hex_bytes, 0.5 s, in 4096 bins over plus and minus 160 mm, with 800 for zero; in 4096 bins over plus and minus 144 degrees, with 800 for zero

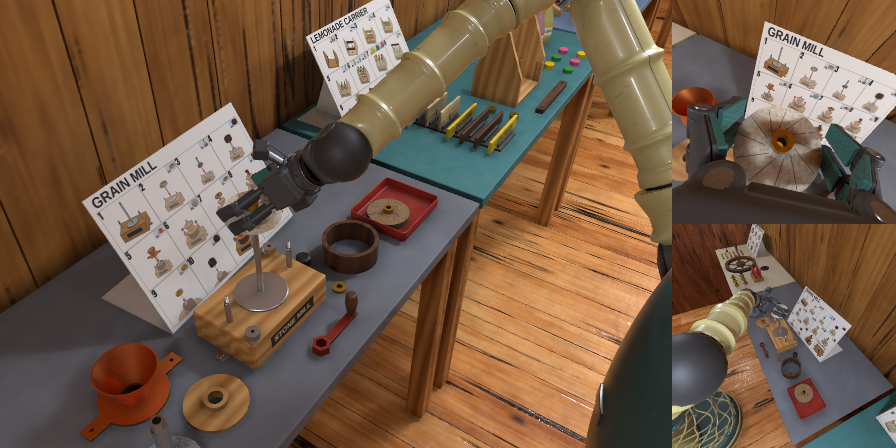R -151 624 817, -70 65 31, 41 0 91, 98. Base. Camera 903, 0 63 77, 100 0 0

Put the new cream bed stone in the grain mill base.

7917D285E7C07FB7B3365800800800
